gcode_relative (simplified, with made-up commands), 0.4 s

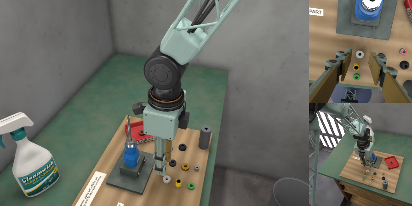R 689 -18 110, 1 0 -100, 0 -100 0, 44. Camera 555 454 727, 25 -74 -62, -95 -32 0

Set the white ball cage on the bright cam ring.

G91 G1 X-11.0 Y0.2 Z-43.2
